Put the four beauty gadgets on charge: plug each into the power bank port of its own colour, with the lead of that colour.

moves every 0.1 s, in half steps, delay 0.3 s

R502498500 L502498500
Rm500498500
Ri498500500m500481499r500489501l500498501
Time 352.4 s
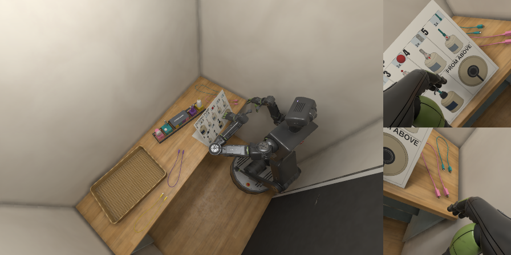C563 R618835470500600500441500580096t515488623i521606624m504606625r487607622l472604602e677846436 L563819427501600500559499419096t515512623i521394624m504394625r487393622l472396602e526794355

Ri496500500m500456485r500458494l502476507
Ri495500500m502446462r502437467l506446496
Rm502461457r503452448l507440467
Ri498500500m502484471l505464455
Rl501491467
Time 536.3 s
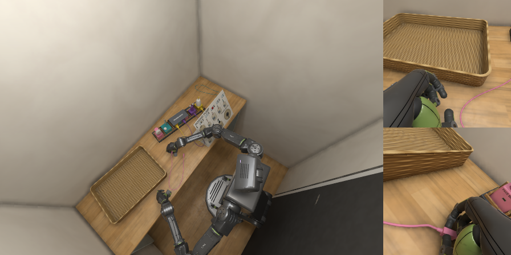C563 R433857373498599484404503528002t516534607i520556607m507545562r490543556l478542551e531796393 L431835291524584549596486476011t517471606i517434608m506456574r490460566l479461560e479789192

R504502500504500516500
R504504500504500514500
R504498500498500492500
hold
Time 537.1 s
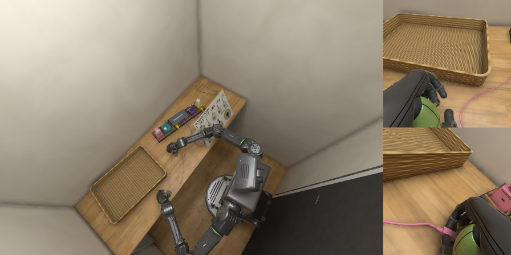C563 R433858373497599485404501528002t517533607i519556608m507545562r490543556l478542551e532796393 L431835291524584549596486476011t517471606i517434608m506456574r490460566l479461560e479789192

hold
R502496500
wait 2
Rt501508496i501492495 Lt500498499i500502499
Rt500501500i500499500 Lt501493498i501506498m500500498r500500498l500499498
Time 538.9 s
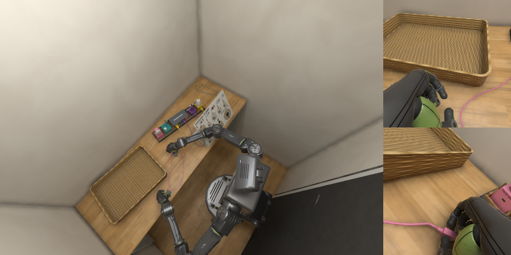C563 R433857373497599485404501528009t518529607i518564608m506544573r490540565l479539558e532796393 L431835291524584549596486476008t518470606i518436608m506457574r490460566l478461560e479789192

R506444502500502502500
R516424504502504504500
R524408506504506506500
R528396508504508506500e520450532
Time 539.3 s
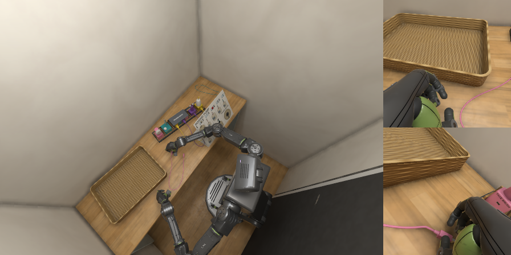C563 R433852373496599485404501528009t517530607i518564608m506544574r490540566l479539559e532794394 L431835291524584549596486476008t518470606i518436608m506457574r490460566l478461560e479789192

R532392510504510506500e524446532
R534394510504510506500e524450528
R540398512504510506500e526456526 L502498504
R550400518504512506500e536452530 L504496514
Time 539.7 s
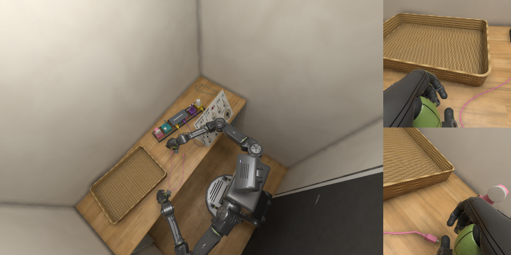C563 R437832375491599488406496533008t517530607i518564608m506544574r490540566l478539560e536786401 L431835291524584549596486476008t518470606i518436608m506457574r490460566l478461560e479789192

R562406524506514508500 L504492530500498502500
R568412526508516508500 L506490548502496504500
R570414528508516508500 L506488568502496506500
R570414530506516508500 L508486584502496506500
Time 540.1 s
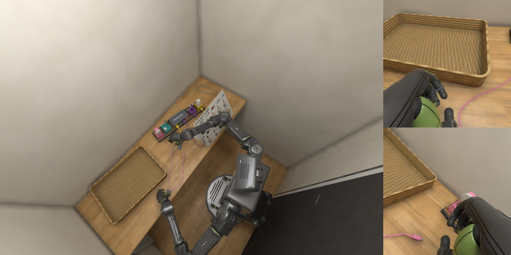C563 R446810378485599492409489541008t517530607i518564608m506544574r490540566l478539560e543775408 L431835293524584549596486476008t518470606i518436608m506457574r490460566l478461560e478790193

R570416530506516508500 L508484594502494506500
R572416530508516508500e552458518 L508486598502494506500
R574416530508516508500 L506490600504494508500
R576420534508518508500 L506498600504494508500
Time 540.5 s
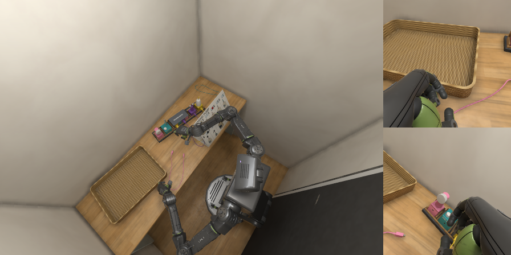C563 R461792384477597500416480551008t517530607i518564608m506544574r490540566l478539560e554768414 L432832308520584551597490479008t518470606i518436608m506457574r490460566l478461560e472797203

R578434542506518506500 L504512598502492506500
R582452552504520502500 L502524596500492506500e488528598
R586468560504522500500 L500530594500492506500e494526594
R586472564504522500500 L498532590502492508500e502524590
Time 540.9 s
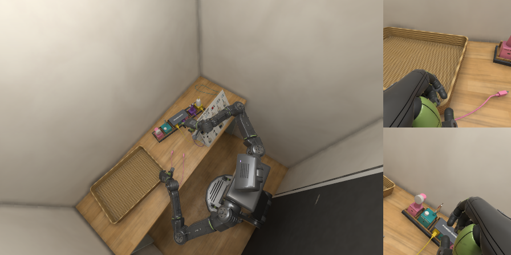C563 R476775392471595509425472559008t517530607i518564608m506544574r490540566l478539560e565760418 L432832330513584553598495483008t518470606i518436608m506457574r490460566l478461560e465806223

R580476560502520500500 L500532580502494506500
R568478550502518502500 L500524568502496506500
R552486534502514500500 L498518548500496504500
R534490520502508498500 L498512530500496502500
